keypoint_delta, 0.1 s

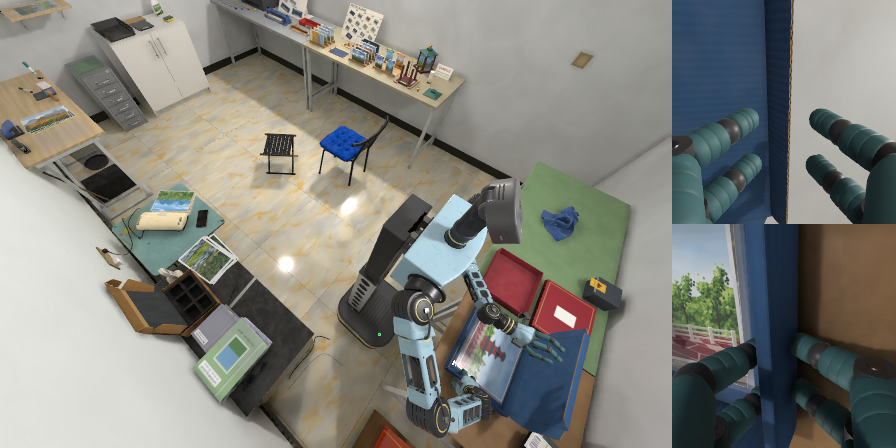R 588 1200 -48, 24 93 29, -60 37 -71, 5, tips 18 -11 130, 19 11 130, -19 11 130, -19 -10 131. L 802 916 35, 75 -16 -64, -12 -99 10, 33, tips 19 24 131, 19 -25 131, -19 -24 131, -19 24 131. Base. Camera 1224, 4 86 51, 100 -4 0

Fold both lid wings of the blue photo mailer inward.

R500500500497502496504498504t500511496i500483492m500484492r500520489 L499500501499495501500504500t500500500i500499500m500500500r500500500 B500500500
